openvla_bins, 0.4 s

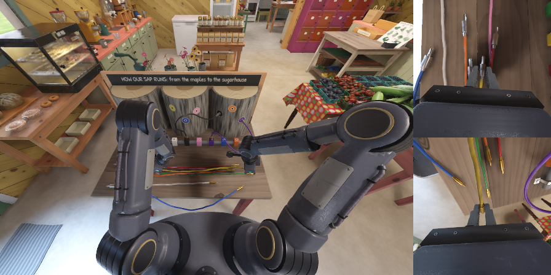R 221 162 706, 25 57 78, 15 -82 55, 12. L -302 182 819, -50 52 70, 10 -76 64, 18. Base. Head 0 50. Camera 773, 0 -64 -77

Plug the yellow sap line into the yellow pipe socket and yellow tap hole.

128 128 128 128 128 128 0 128 133 128 128 128 128 43 128 128 128 128 128
